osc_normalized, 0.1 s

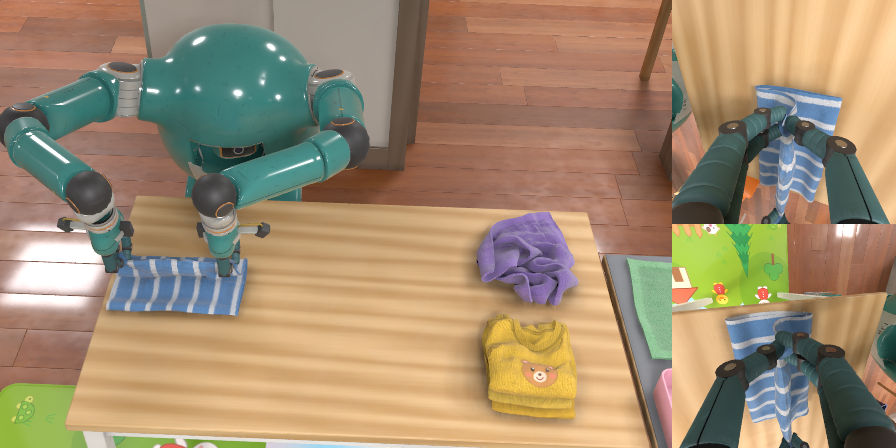R 563 -146 861, -31 0 -95, -95 0 31, 0, tips 0 -5 145, 12 -1 145, -12 4 147. L 562 57 862, -30 0 -95, 95 1 -30, 0, tips 0 9 146, 12 -4 147, -12 -7 147. Base. Camera 1665 271 1993, -73 -1 -68, -3 100 2

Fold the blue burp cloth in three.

[0.045, -0.001, -0.047, -0.001, 0.028, 0.005, 1.00, 0.000, 0.000, 0.000, 0.000, 0.000, 0.000, 0.000, 0.000, 0.000, 0.047, 0.000, -0.049, -0.001, 0.011, 0.000, 1.00, 0.000, 0.000, 0.000, 0.000, 0.000, 0.000, 0.000, 0.000, 0.000, 0.000, 0.000, 0.000]
